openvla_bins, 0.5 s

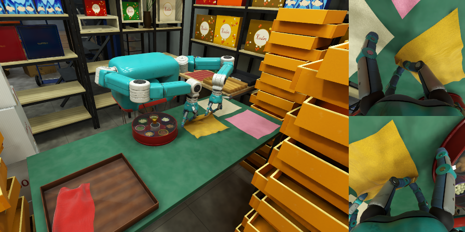R 92 25 1093, -4 86 52, -79 -34 51, 0, tips 0 3 120, 76 0 122, 0 15 120, -83 0 119. L 254 -28 1196, -4 85 53, 65 42 -64, 0, tips 0 -3 120, 75 0 122, 0 -14 120, -75 0 122. Base. Camera 648, 4 -85 -52

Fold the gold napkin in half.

127 128 130 128 125 126 0 128 128 128 128 128 128 128 128 128 128 128 128 125 127 132 128 126 127 0 128 128 128 128 128 128 128 128 128 128 128 128 128 128 128
